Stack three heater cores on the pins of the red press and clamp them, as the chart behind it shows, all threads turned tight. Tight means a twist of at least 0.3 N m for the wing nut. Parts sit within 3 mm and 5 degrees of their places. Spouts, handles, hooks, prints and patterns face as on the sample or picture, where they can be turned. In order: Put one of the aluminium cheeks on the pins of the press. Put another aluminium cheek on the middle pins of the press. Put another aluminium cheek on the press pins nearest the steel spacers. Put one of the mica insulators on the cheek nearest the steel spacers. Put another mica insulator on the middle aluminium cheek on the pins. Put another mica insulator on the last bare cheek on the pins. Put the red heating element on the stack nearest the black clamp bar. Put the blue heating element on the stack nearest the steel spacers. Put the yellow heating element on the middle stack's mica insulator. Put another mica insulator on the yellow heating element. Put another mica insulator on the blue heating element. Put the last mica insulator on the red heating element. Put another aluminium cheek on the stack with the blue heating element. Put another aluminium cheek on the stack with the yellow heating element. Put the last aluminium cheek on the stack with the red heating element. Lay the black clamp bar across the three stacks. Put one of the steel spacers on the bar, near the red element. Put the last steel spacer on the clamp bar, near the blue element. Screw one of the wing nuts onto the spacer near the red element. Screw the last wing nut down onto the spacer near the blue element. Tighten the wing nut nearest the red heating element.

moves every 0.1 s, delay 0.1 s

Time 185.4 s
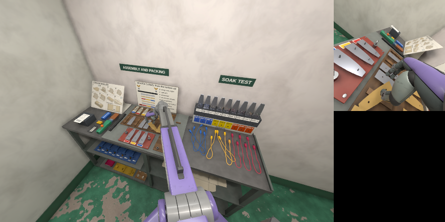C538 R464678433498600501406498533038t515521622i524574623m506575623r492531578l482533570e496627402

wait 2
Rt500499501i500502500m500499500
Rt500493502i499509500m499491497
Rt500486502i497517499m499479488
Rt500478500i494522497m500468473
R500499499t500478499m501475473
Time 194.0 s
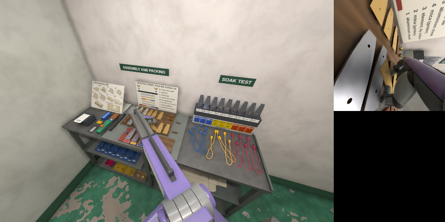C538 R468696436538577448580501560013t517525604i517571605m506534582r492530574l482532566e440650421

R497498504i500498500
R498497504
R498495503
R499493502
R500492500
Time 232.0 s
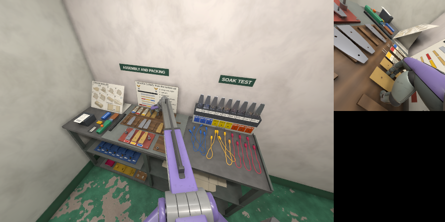C538 R469694479499600506406497533045t515518622i524577623m507578623r491531578l481532570e499641445

R499500494496500501500
hold
R500500498
Rt500499501
Rt500502501i500497500m500497500
Rt500501500i500499500m500497499
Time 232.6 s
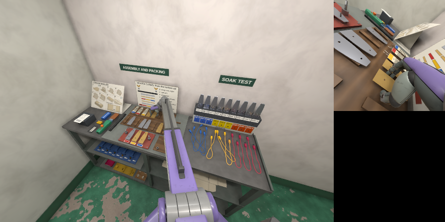C538 R468694476498600501406497533045t515518621i524577623m507578623r491531578l481532570e499642445

Rt500502500i500498500r500499498l501500499
Rt500502500m500498500r500499497l501500498
Rm500499500r500499496l501500497
hold
Rt500503500i500499500m500499500
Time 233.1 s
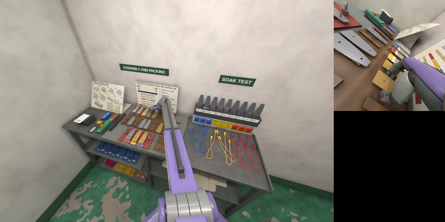C538 R468694476498600501406498533041t515518622i524575623m507574623r491531576l482532568e499642445

Rr500500498
hold
Ri500499500m500498500l501500500
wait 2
Rt500504500
R500499500
Ri500499500
R500498499m500498499
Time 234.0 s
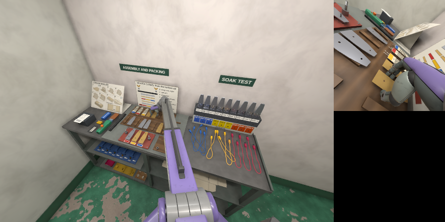C538 R468694476498600501406498533039t515519622i524574623m507573623r491531574l482532566e499641445

R500495499
R500492499t500502499l501500501
R500490499r500500501
R500490499m500499500l501500502
Rt500503500
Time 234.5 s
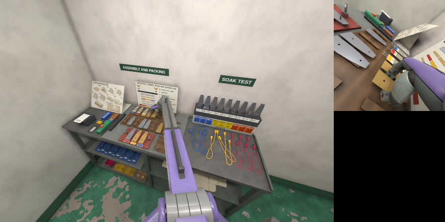C538 R468691476498600501406497533039t515519622i524574623m507573623r492531575l482531567e499639445

R500496500t500504500m500498500r500500499l500500501
hold
Rl501500499
R501499499t500502500
Rl501501500
hold
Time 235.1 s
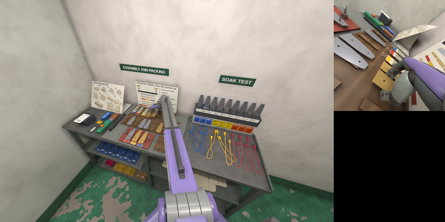C538 R468691476498600501406497533039t515519622i524574623m507573623r492531575l482531567e499638445

R501500499m500499499l500501502
Rm500499500r500500501
hold
hold
R499492497t500502499
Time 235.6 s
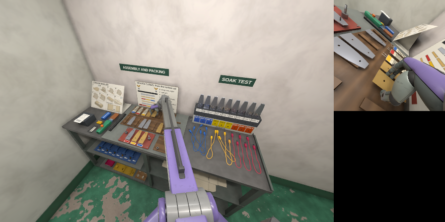C538 R469691476498600501406497533040t515519622i524574623m507574623r492531576l482532568e499639445

R497487495
R492486486
R485489477
R477491465
R471492457501500500500
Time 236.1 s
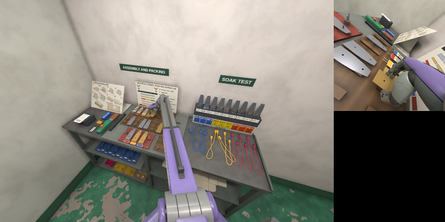C538 R463686469498600501406497533040t515519622i524574623m507574623r492531576l482532568e495634437

R468493451
R467493449501500500500
R466493449
R466493449501500500500
R466493450
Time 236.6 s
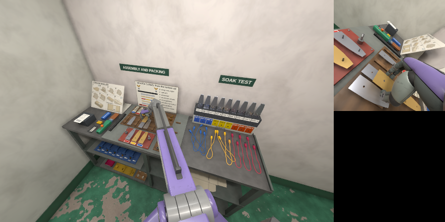C538 R448683448498600503406497533040t515519622i524574623m507574623r492531576l482532568e484632418

R467493449
R467493449500500500500
R467494449501500499500
R467495451
R469497453
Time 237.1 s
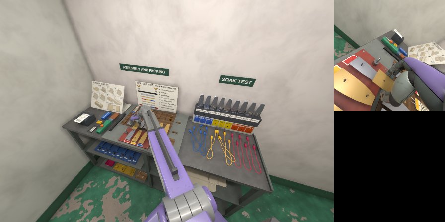C538 R431681424499600505406498533040t515519622i524574623m507574623r492531576l482532568e470629394

R475503461
R481509470500500500500
R489513483
R495513492
R499510498
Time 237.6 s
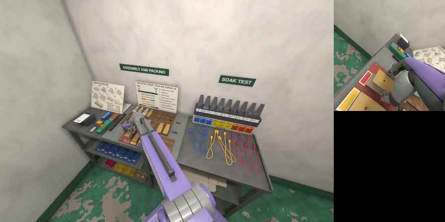C538 R421685409500600505406498534040t515519622i524574623m507574623r492531576l482532568e460632378

R501507500
R501505500
R501504500
R501503500
hold
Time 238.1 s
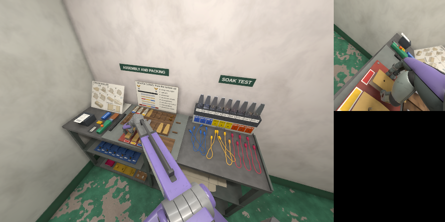C538 R421688409499600505406498533040t515519622i524574623m507574623r492531576l482532568e460635378

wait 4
R500499500
hold
hold
hold
R501499500501500500500
R501500500502500500500
R501501499502500500500
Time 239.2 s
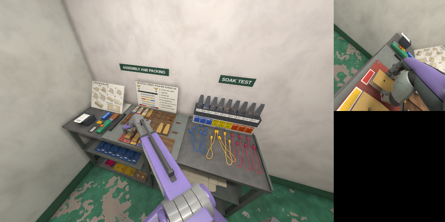C538 R421688409499600505406498533040t515519622i524574623m507574623r492531576l482532568e460635378

R501501499502500500500
R500501499
R500502500501501499500
R501502500
R501503500
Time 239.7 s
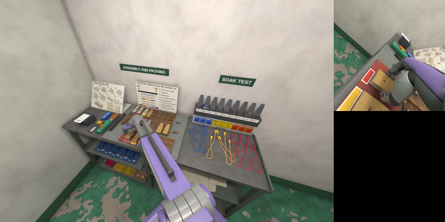C538 R421689409500600508406497534040t515519622i524574623m507574623r492531576l482532568e460636377

R501503499
R501504499
R501505499
R501506500
R500504500
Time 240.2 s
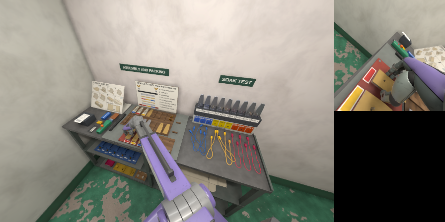C538 R421691409501600508406498534040t515519622i524574623m507574623r492531576l482532568e460638377

hold
hold
hold
R502499500t500501500
Rt500499500i500499500m500499500
Ri500501500m500501500
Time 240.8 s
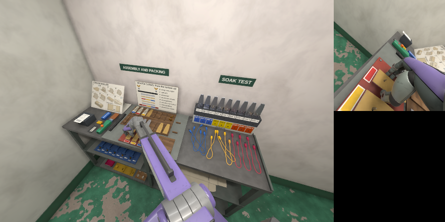C538 R421692409501600508406498534040t515519622i524574623m507574623r492531576l482532568e460639377

R501498499t500499500
R501494499t500499500i500502500m500502500
R501487499t500498500i500502500m500502500
R501481500i500503500m500503500r500500501l500500501
R501476500t500499500l500500502
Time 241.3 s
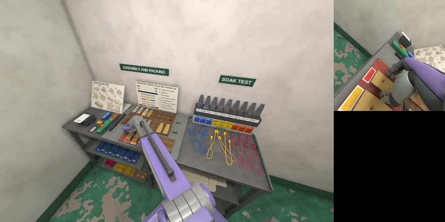C538 R421689409501600508406498534044t515517622i524576623m507576623r492531576l482532568e460637377

R501470500t500501500
R500466500t500501500r500501501
R500468500
R499475500m500500499l500501501
R500486500
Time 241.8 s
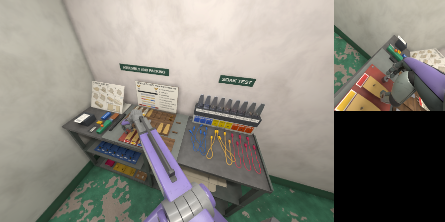C538 R421675409501600508406498534045t515518622i524578623m507578623r492532578l482532570e460626377

hold
hold
hold
B501501499
B503505496
R500499500 B507512491
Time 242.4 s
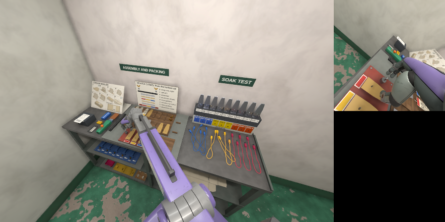C538 R421673409501600508406498535045t515518622i524578623m507578623r492532578l482533570e459623377

B511518486
B515524481
B519529476
B523534472
B526539468
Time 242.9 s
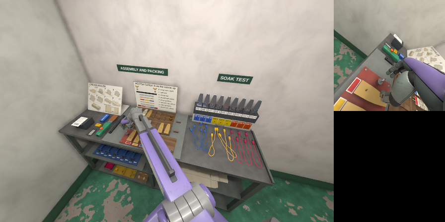C539 R419670413500600508406498534045t515518622i524578623m507578623r492532578l482533570e458620380

B529544464
B532548460
B535551457
B537554455
B539558453
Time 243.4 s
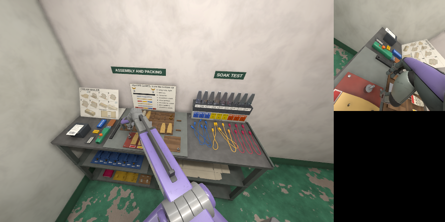C539 R420674414500600508406498534045t515518622i524578623m507578623r492532578l482533570e460624381

B540560451
B541560450
B542561449
B542561449
B541561449
